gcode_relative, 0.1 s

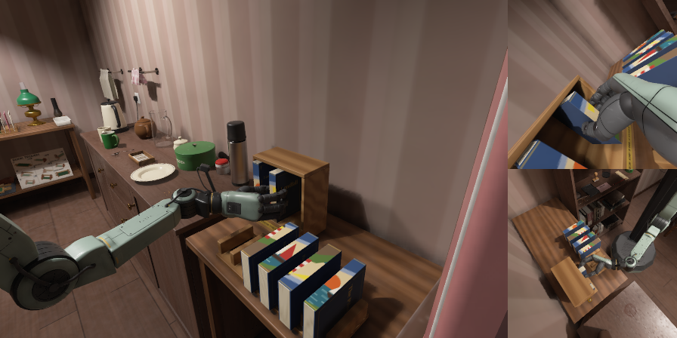R 713 -294 130, 90 -41 -13, -41 -91 2, 34, tips 20 29 148, 27 83 150, 5 82 150, -16 84 146. Camera 52 -573 525, 81 42 -40, 44 -90 -6

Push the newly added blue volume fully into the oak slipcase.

G91 G1 X-9.0 Y4.2 Z0.0 A0.0 B0.0 C0.0 S33.9
